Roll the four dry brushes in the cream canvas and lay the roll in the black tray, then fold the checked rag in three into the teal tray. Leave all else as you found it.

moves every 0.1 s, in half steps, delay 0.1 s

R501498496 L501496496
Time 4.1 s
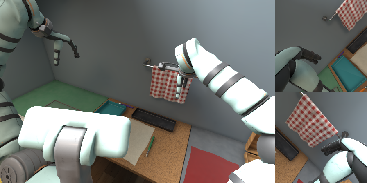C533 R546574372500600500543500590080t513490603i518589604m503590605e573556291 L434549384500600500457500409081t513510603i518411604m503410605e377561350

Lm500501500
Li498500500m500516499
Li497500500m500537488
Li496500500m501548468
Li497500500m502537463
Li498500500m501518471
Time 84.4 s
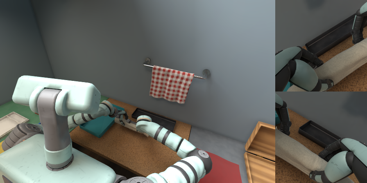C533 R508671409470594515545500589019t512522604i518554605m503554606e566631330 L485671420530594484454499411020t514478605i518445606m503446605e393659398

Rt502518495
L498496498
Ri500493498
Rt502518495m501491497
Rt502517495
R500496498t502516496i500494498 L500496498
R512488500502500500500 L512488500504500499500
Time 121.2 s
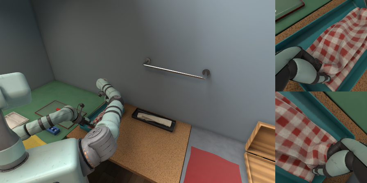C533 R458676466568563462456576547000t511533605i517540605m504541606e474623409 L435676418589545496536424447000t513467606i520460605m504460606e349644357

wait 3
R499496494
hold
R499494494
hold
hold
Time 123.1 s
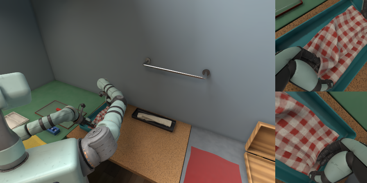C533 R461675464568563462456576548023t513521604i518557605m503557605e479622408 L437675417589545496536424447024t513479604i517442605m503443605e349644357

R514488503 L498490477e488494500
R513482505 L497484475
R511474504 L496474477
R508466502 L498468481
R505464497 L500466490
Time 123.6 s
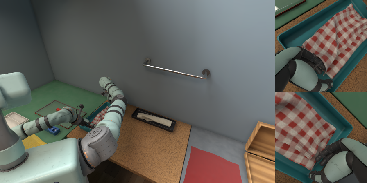C533 R464672466568563461456576547022t513522605i518557606m503557605e479621409 L437672411589545497536424446022t513478604i517443605m504443605e346642357

R500462490502500500500 L501464496
R496444479508500502500 L494448499505502505500
R493426464515500505500 L487430493511506508500
R490418447525500509500 L478420485518510514500
R488420436531500510500 L471422482521512516500
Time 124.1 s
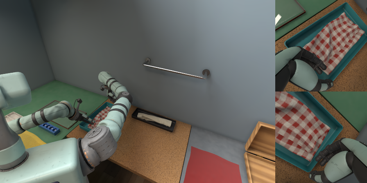C533 R464659463567567466454572552022t513522605i518557606m503557605e489614407 L436659410588548497538427443022t513478604i517443605m504443605e343634360

R491436443527502509500 L475438485518508514500
R492454460519502508500 L482458488512506511500
R494476478 L491480494507504505500
hold
hold
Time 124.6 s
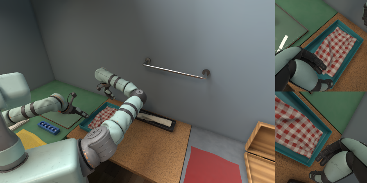C533 R462645452561577481450556566022t513522605i518557606m503557605e505606401 L430646407581558499541441431022t513478604i517443605m504443605e338624361

R498496498500500500500
hold
hold
L498496498
hold
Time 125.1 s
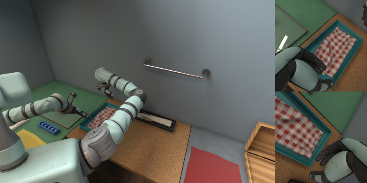C533 R462645452561577481450556566022t513522605i518557606m503557605e505606401 L430646407581558498541441430022t513478604i517443605m504443605e338624361

hold
hold
hold
hold
hold
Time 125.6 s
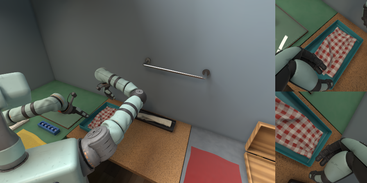C533 R462645452561577481450556566022t513522605i518557606m503557605e505606401 L430646407581558498541441430022t513478604i517443605m504443605e338624361

hold
hold
hold
hold
hold
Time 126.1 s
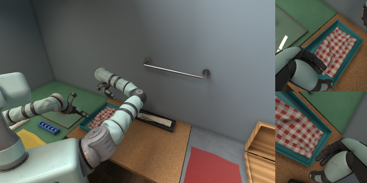C533 R462645452561577481450556566022t513522605i518557606m503557605e505606401 L430646407581558498541441430022t513478604i517443605m504443605e338624361

done
